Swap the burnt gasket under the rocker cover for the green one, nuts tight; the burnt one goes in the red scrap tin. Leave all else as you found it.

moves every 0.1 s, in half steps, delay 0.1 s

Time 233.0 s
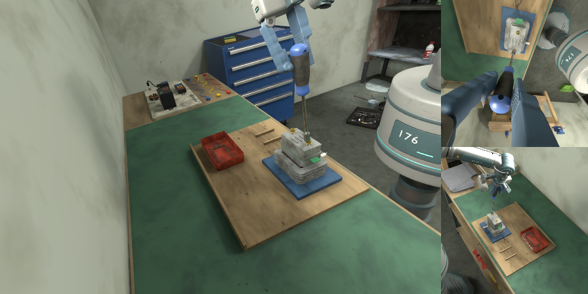C535 R539539366524591465595486529032e612447396

hold
hold
hold
R510504497
R514502498
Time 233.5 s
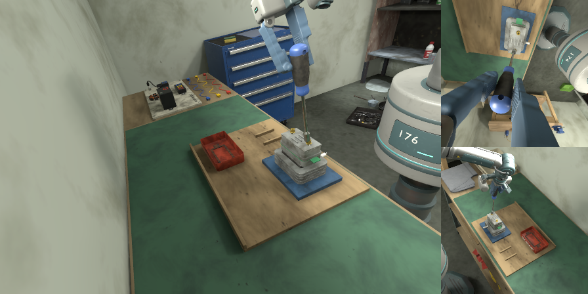C535 R539539366524591465595486529032e612447396

R516502497
R516502499
R523502499501500504500
R529500500502500512500
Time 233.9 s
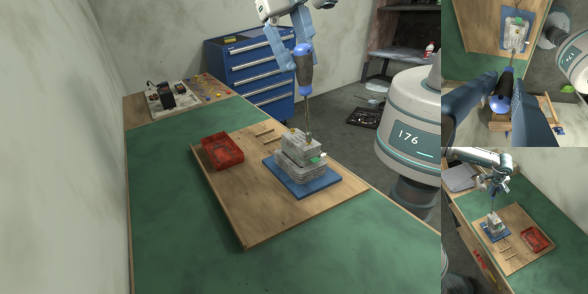C535 R542539366521591465595489529032e616445396

R533502499503502516500
R526498496502508514500
R515498495500520508500
R505498494501534502500
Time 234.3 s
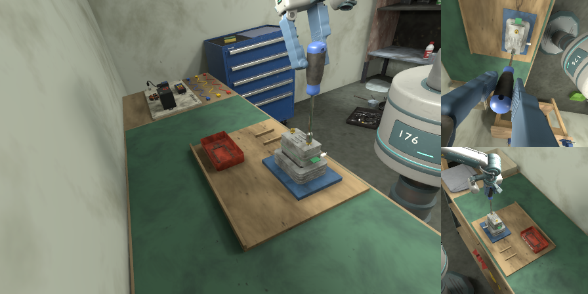C535 R547540365509593465598498521032e626441396

R502496493500548500500
R504496493501554502500
R505498494501540502500
R503500497500520500500
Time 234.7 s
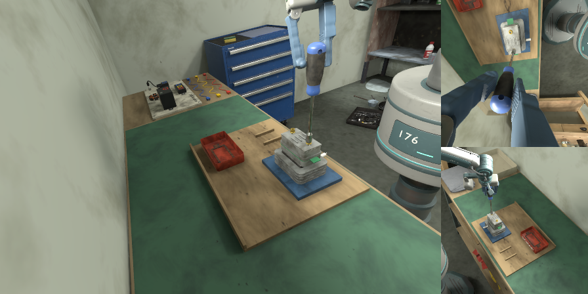C535 R547540364497593464599499487032e634439397

R501500498500508500500
hold
R502496501
R502496501
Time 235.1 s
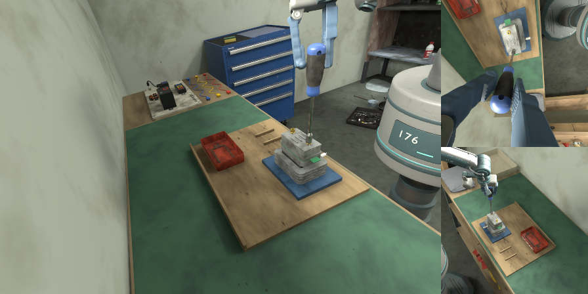C535 R547541363496593464599498484032e634439397

hold
hold
R502498493501544502500
R500500485501588502500
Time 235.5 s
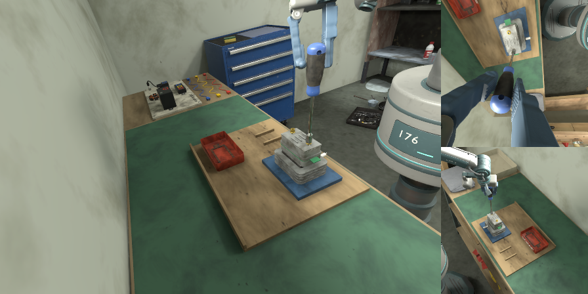C535 R547541363492593465596498472032e636438397

R502498485501596504500
R498496488500586500500
R495498489498580499500
R493498492498578499500
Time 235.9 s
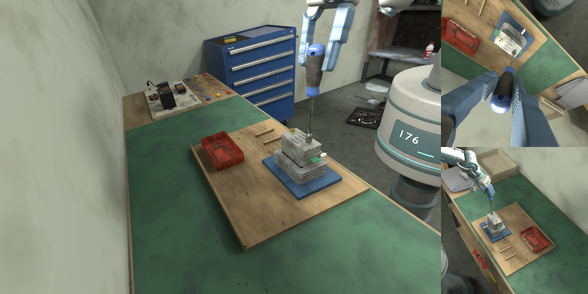C535 R546541360471593479558500418032e645437396

R494498493496576501500
R494498493496574501500
R492498494496576501500
R490498495496580501500
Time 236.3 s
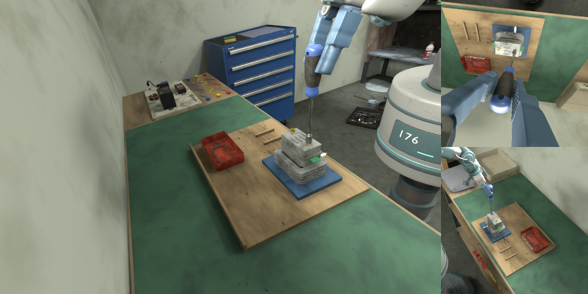C535 R544541359464593498505500400032e644437394

R491498497497582503500
R489498499497592503500
R487498504497604503500
R483500507497612503500
